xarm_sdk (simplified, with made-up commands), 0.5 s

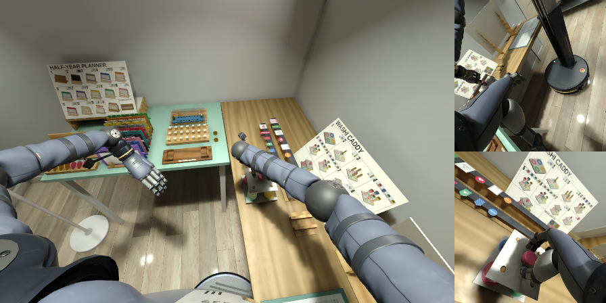R 579 -44 122, 0 0 -100, 28 -96 0, 41, tips 15 18 124, 24 74 126, 6 75 125, -10 41 66, -22 40 59. L 408 409 170, 0 0 -100, 38 92 0, 96, tips 15 34 108, 21 -127 110, 4 -128 111, -12 -128 107, -30 -123 86. Base. Head 12 50. Camera 125 18 800, 63 13 -77, 21 -98 0
right.set_servo_cartesian([578.8, -43.6, 122.5, 179.8, 0.2, 16.4])
right.set_gripper_position(366)
right.move_thumb(14.8, 18.2, 124.2)
right.move_index(23.5, 74.4, 125.6)
right.move_middle(6.2, 74.8, 125.4)
right.move_ring(-10.2, 40.6, 65.7)
right.move_little(-21.7, 39.7, 58.8)
left.set_servo_cartesian([408.3, 409.0, 169.6, -180.0, 0.1, 157.6])
left.set_gripper_position(850)
left.move_thumb(15.1, 33.9, 108.5)
left.move_index(21.2, -126.6, 109.5)
left.move_middle(3.9, -128.0, 110.9)
left.move_ring(-12.3, -127.8, 106.8)
left.move_little(-29.9, -122.6, 86.5)
base.move(0.0, 0.0, 0.0)
head.move(11.9, 50.0)

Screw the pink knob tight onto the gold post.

right.set_servo_cartesian([577.6, -43.5, 121.9, 180.0, 0.1, 70.9])
right.set_gripper_position(316)
right.move_thumb(15.9, 24.4, 123.2)
right.move_index(23.5, 70.4, 124.6)
right.move_middle(6.2, 71.8, 124.3)
right.move_ring(-10.2, 39.8, 65.8)
right.move_little(-20.8, 38.9, 59.5)
left.set_servo_cartesian([408.7, 408.1, 169.9, -180.1, 0.1, 157.6])
left.move_thumb(15.1, 34.1, 109.3)
left.move_index(21.3, -127.3, 109.8)
left.move_middle(4.0, -128.1, 111.1)
left.move_ring(-12.2, -128.6, 107.2)
left.move_little(-29.4, -122.6, 86.5)
base.move(-0.1, 0.0, 0.0)
